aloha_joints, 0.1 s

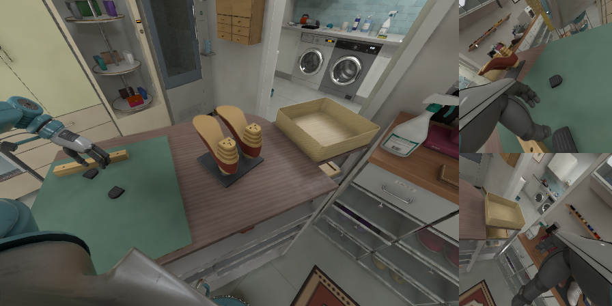R joints 144 74 -94 108 95 -95 34, 420 -379 403, 0 0 -100, 100 0 0, 96, tips 15 -12 123, 21 106 124, 4 106 125. L joints 75 95 -93 57 142 -85 -115, 270 637 71, 1 -1 -100, -41 91 -1, 51, tips 15 -14 125, 24 -80 125, 7 -80 126. Torso joints 331. Base. Head 27 45. Camera 133 37 510, 64 32 -70, 45 -89 0
[1.303, 1.665, -1.627, 0.990, 2.475, -1.476, -2.008, 0.53, 0.015, -0.014, 0.125, 0.024, -0.080, 0.125, 0.007, -0.080, 0.126, 2.506, 1.299, -1.643, 1.882, 1.650, -1.654, 0.586, 1.00, 0.015, -0.012, 0.123, 0.021, 0.106, 0.124, 0.004, 0.106, 0.125, 0.331, 0.000, 0.000, 0.000, 0.463, 0.778]

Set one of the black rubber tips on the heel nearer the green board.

[1.264, 1.556, -1.666, 0.700, 2.519, -1.606, -2.188, 0.53, 0.015, -0.014, 0.125, 0.024, -0.080, 0.125, 0.007, -0.080, 0.126, 2.506, 1.299, -1.643, 1.882, 1.650, -1.655, 0.586, 1.00, 0.015, -0.012, 0.123, 0.021, 0.106, 0.124, 0.004, 0.106, 0.125, 0.331, 0.000, 0.000, 0.000, 0.461, 0.777]
